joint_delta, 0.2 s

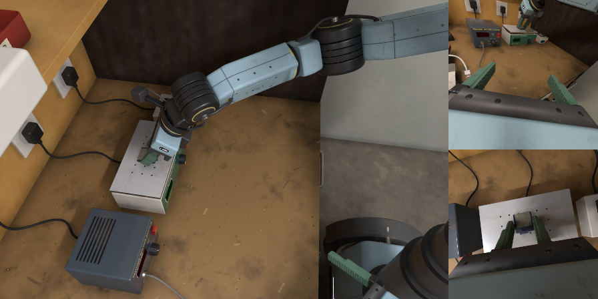R joints 68 6 -67 50 -141 64 -138, 684 -69 96, 55 3 -84, 5 -100 -1, 38. L joints -33 18 1 138 57 -36 138, 329 159 108, 78 -58 -25, -60 -80 -1, 110. Torso joints 246. Camera 435 353 704, 12 -59 -80, -98 -17 -2

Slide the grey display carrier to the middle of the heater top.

R498504499507501503502496 L500499500500499500500500
